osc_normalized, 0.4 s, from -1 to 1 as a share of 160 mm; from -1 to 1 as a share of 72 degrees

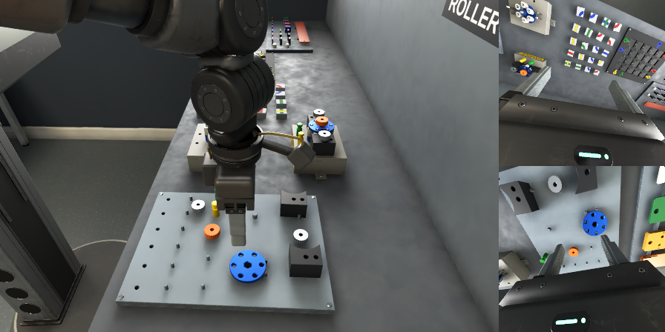R 565 -311 86, 0 1 -100, -6 -100 -1, 69. L 590 229 332, 0 0 -100, 0 100 0, 110. Base. Camera 573 -646 449, 2 79 -62, 100 -3 -2

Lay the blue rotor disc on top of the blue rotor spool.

[0.042, -0.160, -0.257, -0.005, 0.002, 0.008, -0.25, 0.000, -0.002, 0.000, 0.000, 0.000, 0.000, -1.00, 0.000, 0.000, 0.000]
